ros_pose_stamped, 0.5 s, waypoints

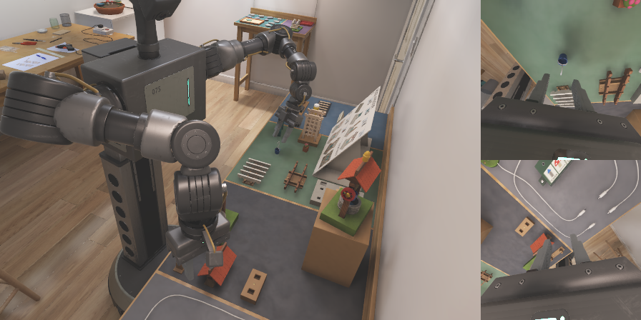R 551 -380 251, 0 0 -100, -34 -94 0, 37. L 347 402 85, -12 -36 -93, 94 -33 0, 44. Base. Camera 809 -685 823, -41 69 -60, 83 55 6
right_pose: {position: {x: 0.5508, y: -0.3804, z: 0.2510}, orientation: {x: 0.985, y: -0.173, z: 0.001, w: 0.002}}
right_gripper: {position: 0.0368}
left_pose: {position: {x: 0.3471, y: 0.4018, z: 0.0846}, orientation: {x: 0.801, y: 0.567, z: -0.156, w: 0.112}}
left_gripper: {position: 0.0436}
base: {forward: 0.0000, left: 0.0000, turn_left: 0.000}

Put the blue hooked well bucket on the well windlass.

right_pose: {position: {x: 0.5508, y: -0.3796, z: 0.2510}, orientation: {x: 0.985, y: -0.173, z: 0.001, w: 0.002}}
left_pose: {position: {x: 0.3456, y: 0.4026, z: 0.0234}, orientation: {x: 0.800, y: 0.569, z: -0.156, w: 0.113}}
